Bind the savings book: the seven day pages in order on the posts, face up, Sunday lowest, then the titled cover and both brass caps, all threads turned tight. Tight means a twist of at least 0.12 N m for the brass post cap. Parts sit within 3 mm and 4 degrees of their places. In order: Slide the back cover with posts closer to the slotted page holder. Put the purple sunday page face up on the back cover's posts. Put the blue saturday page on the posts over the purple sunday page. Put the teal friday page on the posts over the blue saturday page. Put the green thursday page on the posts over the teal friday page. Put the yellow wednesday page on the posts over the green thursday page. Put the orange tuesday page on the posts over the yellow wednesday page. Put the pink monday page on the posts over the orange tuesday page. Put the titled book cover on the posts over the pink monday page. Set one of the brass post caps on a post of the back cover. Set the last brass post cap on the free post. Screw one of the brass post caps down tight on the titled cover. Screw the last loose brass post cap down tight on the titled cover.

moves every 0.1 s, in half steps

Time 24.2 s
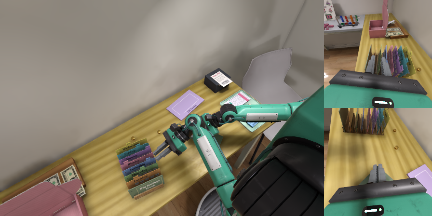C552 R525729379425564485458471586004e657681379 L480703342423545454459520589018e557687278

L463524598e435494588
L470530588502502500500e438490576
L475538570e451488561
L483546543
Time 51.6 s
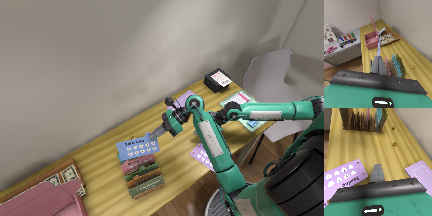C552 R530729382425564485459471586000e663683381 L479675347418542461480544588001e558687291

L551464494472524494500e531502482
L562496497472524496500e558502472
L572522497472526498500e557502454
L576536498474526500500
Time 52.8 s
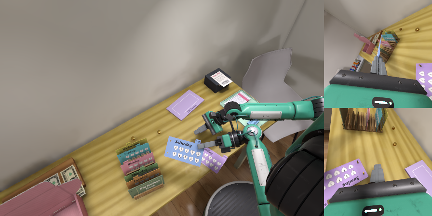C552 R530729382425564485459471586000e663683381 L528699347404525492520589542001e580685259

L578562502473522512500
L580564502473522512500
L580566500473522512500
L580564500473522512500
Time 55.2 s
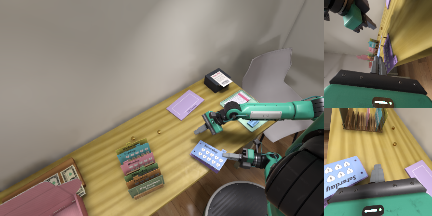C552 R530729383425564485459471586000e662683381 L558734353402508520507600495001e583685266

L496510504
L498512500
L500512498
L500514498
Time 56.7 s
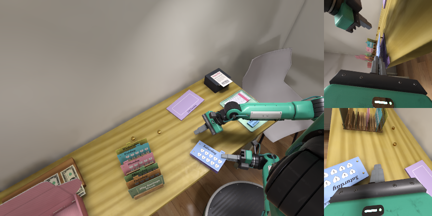C552 R530729382425564485459471586000e662683381 L558739354402508519507600495001e582686270

hold
L500498498
hold
hold
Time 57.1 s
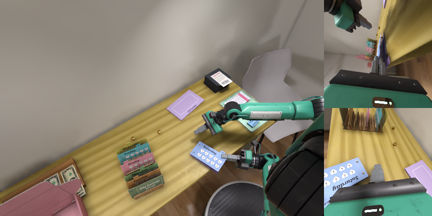C552 R530729383425564485459471586000e662683381 L558739353402508519507600495001e582686270

hold
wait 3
L500500498500500500511
hold
L500498498
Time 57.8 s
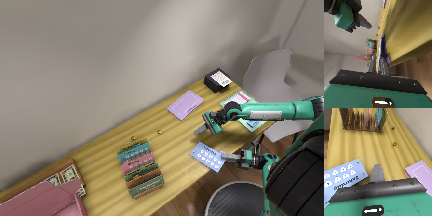C552 R530729383425564485459471586000e662683381 L558739353402508519507600494012e582686270

hold
hold
hold
L509500491
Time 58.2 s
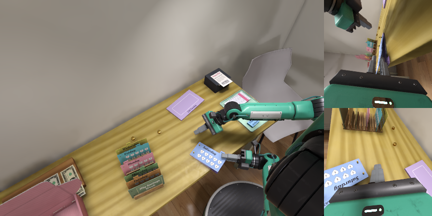C552 R530729383425564485459471586000e662683381 L558739353402508519507600494012e582686270

L517498483
L526492474
L529482464
L517462461502498500500
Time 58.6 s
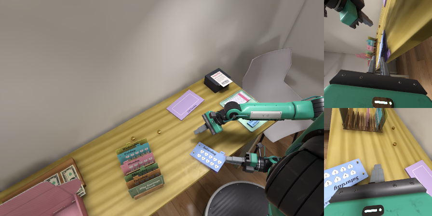C552 R530729383425564485459471586000e662683381 L563737348402508519507600494012e584685265

L499442462506496500506
L476424470512492501500e510488445
L457412479520488503500e515488453
L447410488526484504500e522488472
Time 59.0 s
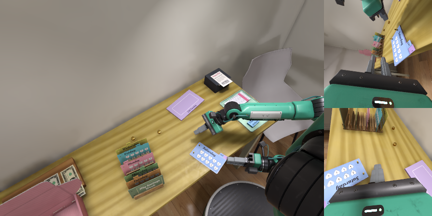C552 R530729382425564485459471586000e662683381 L560724343401507516508600501018e586683253

L438410494530480504500e517494487
L438412497532478506500
L438412497532478506500
L438414497532480504500e517496513
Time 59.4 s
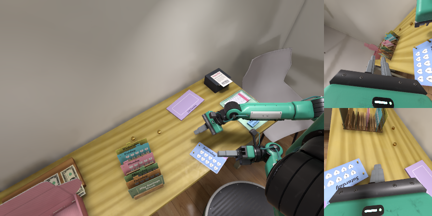C552 R530729383425564485459471586000e662683381 L546702342400502500502596527018e587682252

L436418495532480504500e523496520
L432430495532480504500
L424444498534480502500
L416466498532480498500
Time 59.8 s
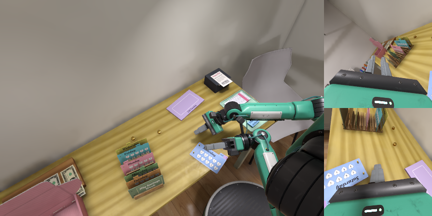C552 R530729382424564485459471586000e663683381 L530687342401502485494586550018e588683257

L408482497532482498500
L404490499534484498500
L402492499534484496500
L402494499534482496500e455512545
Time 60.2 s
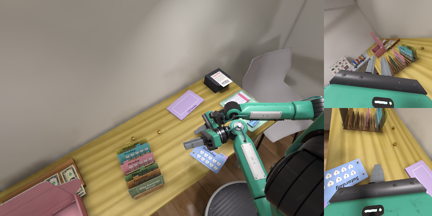C552 R530729382425564485459471586000e662683381 L509684342404509473487571569018e581686266

L404496501532482496500
L407504507532484496500
L416512518532484494500e454506559
L427528533532482494500e445502570
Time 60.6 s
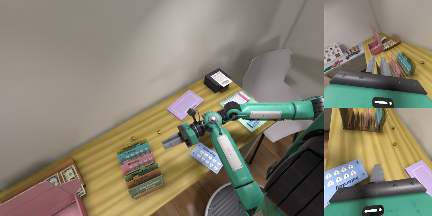C552 R530729382425564485459471586000e663683381 L488685344409520463478552582018e571688278

L438544550532482494500e452496581
L447558562531482492500
L455566571531482492500e451484589
L461570569531482492500e438482578
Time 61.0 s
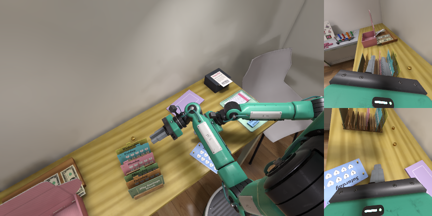C552 R529729382425564485459471586000e663683381 L477696355416532457469536588018e560686297

L464572558527484492500
L473572540521490493500e464482550
L488568523514494497500e462488523
L498554504e471496506
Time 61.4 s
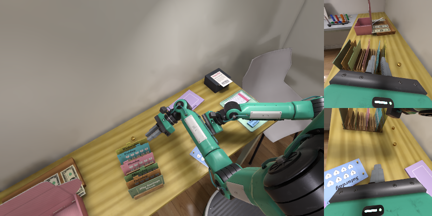C552 R529729383425564485459471586000e663683381 L469712367422543455460521589018e551682307

L500538496502500498500
L502520494
hold
hold
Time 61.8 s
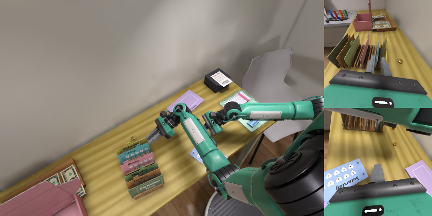C552 R530729382425564485459471586000e663683381 L469719366423545455459520589018e550682307

hold
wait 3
L496508494
L491516489
L481522485
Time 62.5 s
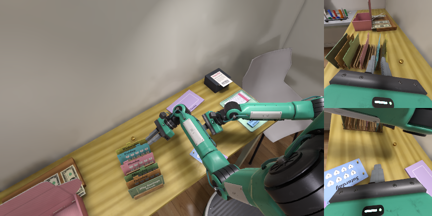C552 R530729382425564485459471586000e663683381 L469720366423545455459520589018e549682306

L477522482
L479516484
L485510487
hold
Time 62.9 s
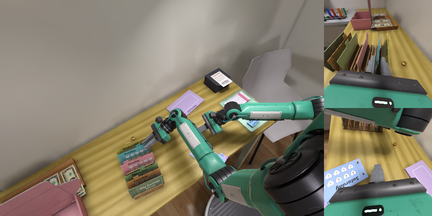C552 R529729382425564485459471586000e663683381 L464725362423545455459520589018e546683305

L498500498
L500498500502500500482
hold
hold
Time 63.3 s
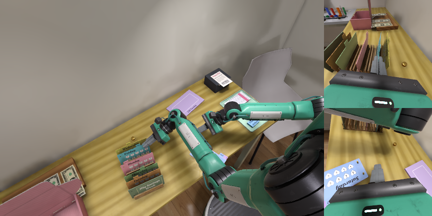C552 R530729382425564485459471586000e663683381 L463725362423545455459520589001e546683305

hold
hold
hold
L500486500
L500468502
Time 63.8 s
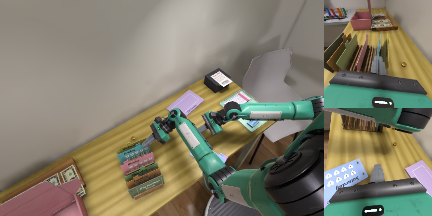C552 R529729382425564485459471586000e663683381 L463723363423545455459519589001e546683305

L500446502
L502428500
L502410496498500500500
L507402490
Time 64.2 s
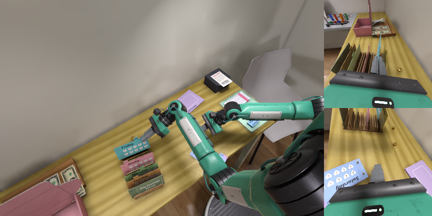C552 R530729382425564485459471586000e663683381 L464706363423545455460520589001e547683304

L517406483494504502500
L530418474488508503500
L545436465480514505500
L555454458474518504500e540516449
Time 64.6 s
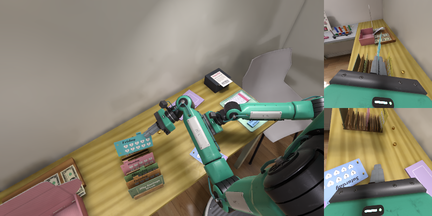C552 R529729382425564485459471586000e663683381 L471690357418539457467530590001e550685297

L563464454470520504500e558516444
L567468457469522506500e551512436
L571478461468522506500e537510429
L573490465468522504500e529506430
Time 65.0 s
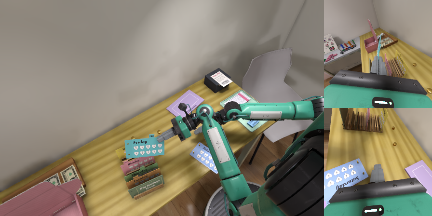C552 R530729382425564485459471586000e663683381 L486685348411527464481550585001e561688283

L576504473470520504500e527504434
L578512480469520506500
L581518484468522506500
L581520486470522504500
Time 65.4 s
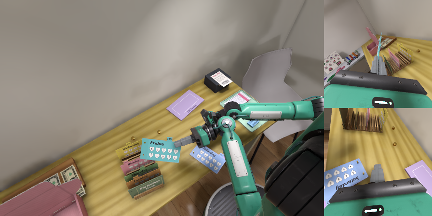C552 R530729382425564485459471586000e663683381 L501687345405518473491566575001e567688268

L581522484470522504500e546490449
L581522484470522504500e560486452
L581526488470520504500e547486457
L583532494470520504500
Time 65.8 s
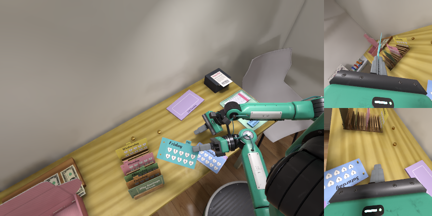C552 R530729382425564485459471586000e663683381 L520693342401510486501582558001e577686257

L578544500470520504500
L576554506468520502500
L578562510468520502500
L579568512468520502500
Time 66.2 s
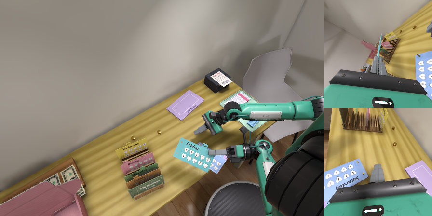C552 R530729382425564485459471586000e662683381 L539706343400506502506594532001e582684252

L577570514468518502500
L577570514468518502500
L573568513470518502500
L569568513470518502500
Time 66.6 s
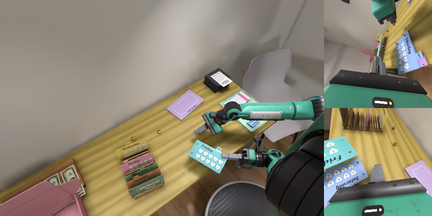C552 R530729382425564485459471586000e662683381 L556722346401506514507599507001e587683256

L555560514476516500500
L537550513482512501500
L517538509490506499500e492506525
L504524506e483508519
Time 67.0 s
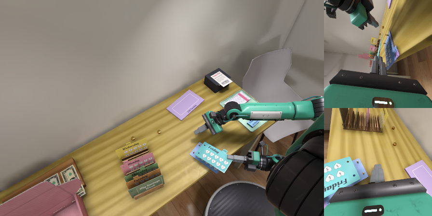C552 R530729383425564485459471586000e662683381 L563732349402507520507600495001e589683261

L498510502e487504509
L498502498500500500500
hold
L500498498
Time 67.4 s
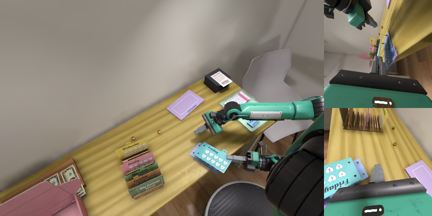C552 R530729382425564485459471586000e662683381 L563733349402507520507600495001e587684263

hold
hold
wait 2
L496500502
L489502507
